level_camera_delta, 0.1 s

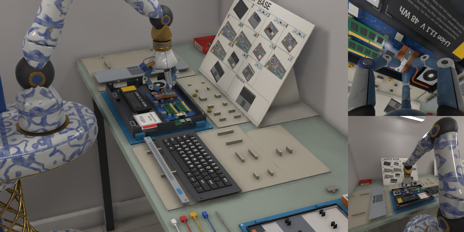R -58 803 1722, 0 100 0, -34 -1 94, 26, tips 0 -21 132, 18 11 133, -18 11 133. Base. Camera 832, -1 46 89, 100 3 0

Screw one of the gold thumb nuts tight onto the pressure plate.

R506489501500503500494t500503499i496498498m504497498 B500500500
